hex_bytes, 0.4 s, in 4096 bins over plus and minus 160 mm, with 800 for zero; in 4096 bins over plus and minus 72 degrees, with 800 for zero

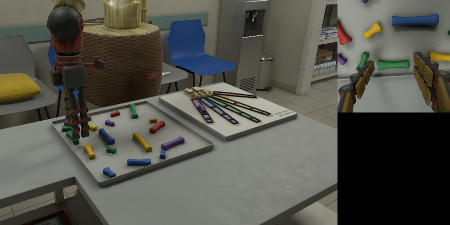R -250 422 852, 0 100 -1, 54 0 -84, 71. Base. Camera 1289, 1 40 91, 100 -2 0

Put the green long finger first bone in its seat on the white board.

7F280C8CD80080080075F800800800
